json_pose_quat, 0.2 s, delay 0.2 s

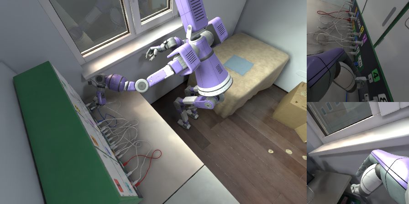R 398 198 173, 0 84 -54, 100 0 0, 12, tips 15 28 124, 15 66 125, 6 44 74, -10 41 66. L 406 787 123, 34 71 -62, 93 -15 33, 2, tips 16 -34 124, 16 -56 126, 7 -45 63, -10 -43 56. Base. Camera -327 858 1006, 41 -36 -84, -74 -66 -7
{"right": {"position": [0.398, 0.198, 0.173], "rotation": [0.339, -0.621, -0.620, -0.339], "gripper": 0.012, "thumb": [0.015, 0.028, 0.124], "index": [0.015, 0.066, 0.125], "middle": [0.006, 0.044, 0.074], "ring": [-0.010, 0.041, 0.066]}, "left": {"position": [0.406, 0.787, 0.123], "rotation": [0.147, -0.640, -0.634, -0.408], "gripper": 0.002, "thumb": [0.016, -0.034, 0.124], "index": [0.016, -0.056, 0.126], "middle": [0.007, -0.045, 0.063], "ring": [-0.010, -0.043, 0.056]}, "base": [0.000, 0.000, 0.000]}

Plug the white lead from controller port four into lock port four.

{"right": {"thumb": [0.015, 0.027, 0.124]}, "left": {"position": [0.406, 0.792, 0.120], "rotation": [0.148, -0.640, -0.634, -0.408], "gripper": 0.000, "thumb": [0.017, -0.047, 0.120], "index": [0.018, -0.042, 0.120]}}
